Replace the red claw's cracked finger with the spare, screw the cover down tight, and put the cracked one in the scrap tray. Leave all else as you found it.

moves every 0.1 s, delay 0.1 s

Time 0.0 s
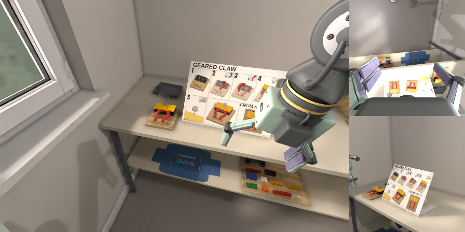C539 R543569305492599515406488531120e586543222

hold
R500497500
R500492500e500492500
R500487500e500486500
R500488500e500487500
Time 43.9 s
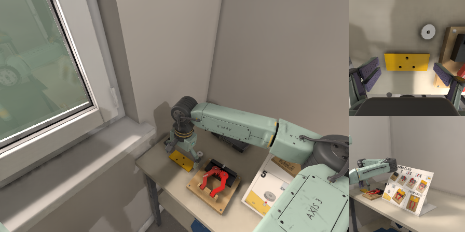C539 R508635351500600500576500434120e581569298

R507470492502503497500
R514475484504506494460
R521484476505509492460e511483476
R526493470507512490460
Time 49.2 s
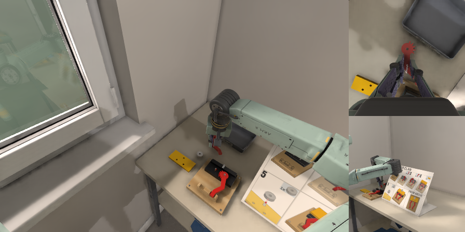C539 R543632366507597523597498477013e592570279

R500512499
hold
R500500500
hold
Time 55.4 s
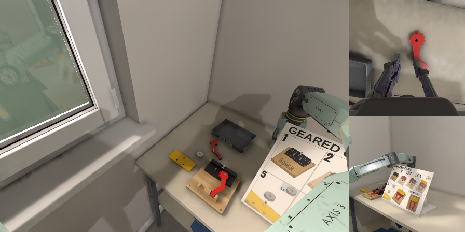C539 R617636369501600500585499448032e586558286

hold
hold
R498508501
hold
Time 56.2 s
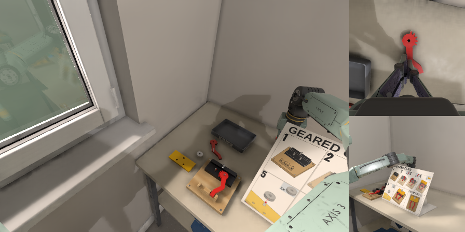C539 R617637369501600500585499447000e586558286

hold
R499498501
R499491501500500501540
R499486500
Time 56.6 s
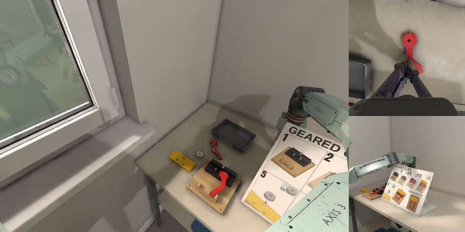C539 R616636369500600500585500447000e586558286

R500487499
R500493500
hold
hold
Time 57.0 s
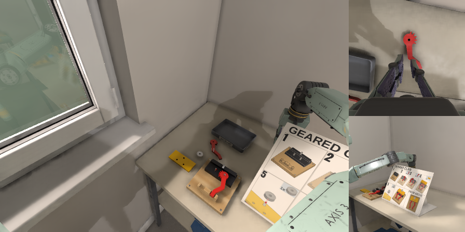C539 R616632369500600500585500447026e585556285

hold
hold
R504502502
R508503505500501500500
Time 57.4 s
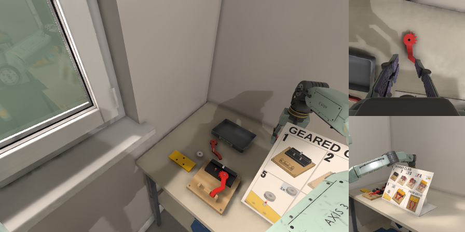C539 R616632369500600500585500447040e585556285

R509504506
R508503506500501500500
R505502503
hold
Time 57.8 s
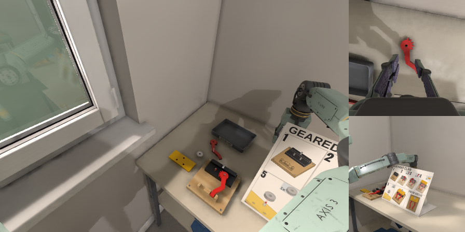C539 R620633371500600500584500446040e584560289

R501500500
hold
hold
hold
Re497493503
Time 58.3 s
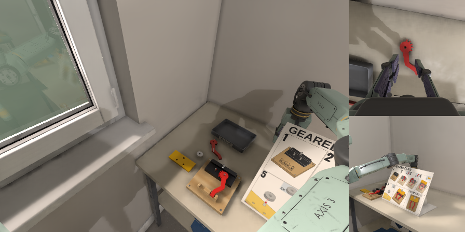C539 R620633372500600500584500446040e584560290

hold
Re496493503
R500500500
hold
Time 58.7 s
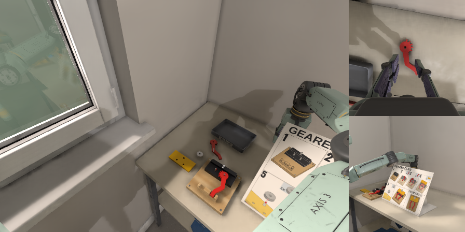C539 R620633372500600500584500446040e583558291

hold
hold
R500505500
R499510500e503507499
R499513500e504510498
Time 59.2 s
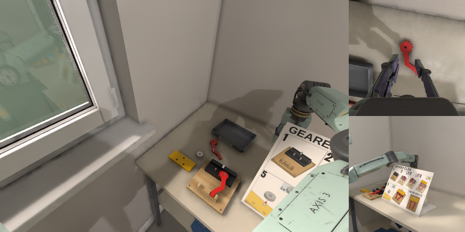C539 R620634372500600500584500446040e583557291

R500511500e504510498
R500506500e502506499
Re501502499
R501500500500500499460
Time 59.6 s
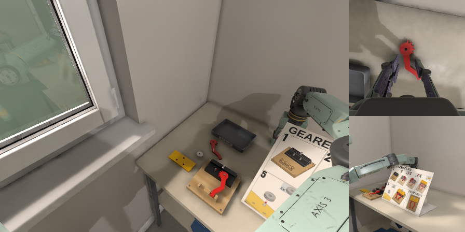C539 R620638372500600500584500446040e584561290

hold
hold
hold
hold
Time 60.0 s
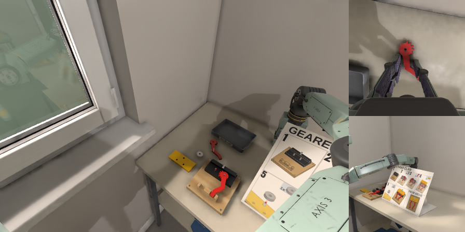C539 R620638372500600500584499446026e584561290

hold
hold
hold
hold
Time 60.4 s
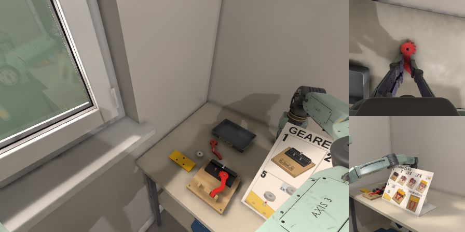C539 R620638372500600500584500446013e584561290

hold
R499486500
R498472500
R492466501502502499500e501485491
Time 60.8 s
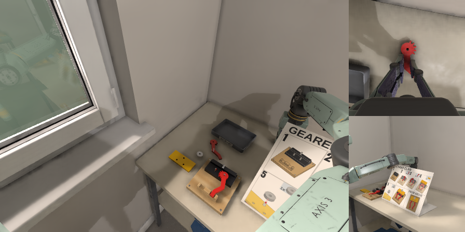C539 R620636372500600500584500446013e584560290

R484469502504503498500e504484484
R471474505507505497500e507484475
R458480507510507496500e510488469
R451485506512508496500e511495470
